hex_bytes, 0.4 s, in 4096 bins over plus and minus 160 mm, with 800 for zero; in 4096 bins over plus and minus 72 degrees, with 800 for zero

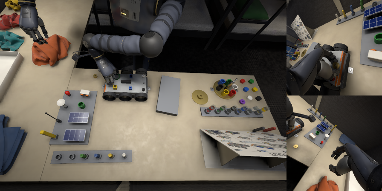R -461 501 563, 1 100 0, 1 0 -100, 25, tips 15 27 124, 24 67 125, 6 67 125, -10 40 66, -21 39 59. L -165 667 438, 1 100 0, -64 0 77, 24, tips 15 -27 124, 24 -66 126, 6 -65 126, -10 -40 66, -22 -39 60. Base. Camera 744, 6 89 46, 100 -6 0

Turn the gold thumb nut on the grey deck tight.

800800800800800800BD68008008008008008008008008008008008008008008008028018047FB80078CF1480D79C7E87F68327E98008277E78008007D98068017D5800800800
